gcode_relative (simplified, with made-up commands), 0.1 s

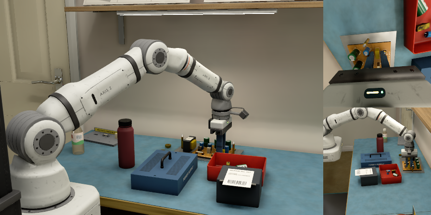R 697 -313 35, 1 0 -100, -100 9 -1, 18. Base. Camera -681 -627 546, 90 36 -24, 37 -93 -2

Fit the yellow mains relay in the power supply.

G91 G1 X0.1 Y3.6 Z11.8 A0.0 B0.0 C0.0 S14.7
